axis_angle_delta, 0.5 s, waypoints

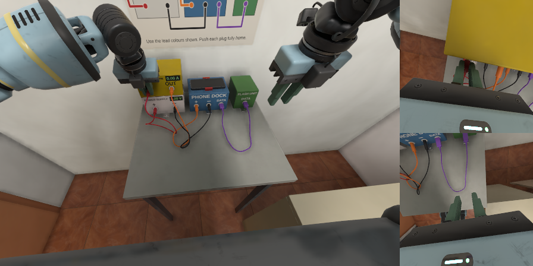R 473 -225 206, 18 1 -98, 10 -100 0, 26. L 643 136 130, 35 2 -94, 1 -100 -2, 11. Base. Head -5 52. Camera 210 -6 427, 62 -5 -79, -9 -100 0

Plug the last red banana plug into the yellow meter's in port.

right position: 0.2 0.0 -0.1; rotation: 0.16 0.99 0.03 0.1
left position: 1.4 0.0 -0.1; rotation: -0.10 -0.99 -0.01 1.6; gripper: 0.0
